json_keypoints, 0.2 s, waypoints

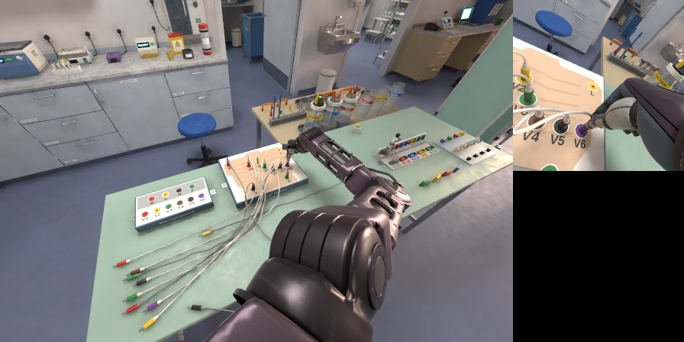R 300 -622 933, 12 8 -99, 60 -80 1, 0, tips 13 36 105, 13 47 106, 6 37 53, -9 35 48, -18 35 43. Base. Head -56 48. Camera 93 -68 1481, 37 -56 -74, -83 -55 0
{"arm": {"points": [285.8, -631.7, 1051.7, 293.6, -614.2, 932.9, 305.6, -630.2, 933.0], "thumb": [12.9, 36.0, 105.5], "index": [13.4, 46.5, 106.3], "middle": [5.5, 37.5, 53.4], "ring": [-8.7, 35.0, 47.6], "little": [-18.3, 35.1, 43.1]}, "base": [0.0, 0.0, 0.000], "head": [-0.986, 0.830]}

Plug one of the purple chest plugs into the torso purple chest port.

{"arm": {"points": [284.0, -632.3, 1047.7, 291.5, -614.4, 928.8, 303.4, -630.5, 928.8], "thumb": [12.9, 28.0, 104.5], "index": [13.4, 50.5, 105.3], "middle": [5.5, 36.5, 60.4], "ring": [-8.7, 34.0, 54.6], "little": [-17.3, 33.1, 49.1]}, "base": [-0.1, 0.1, 0.000]}
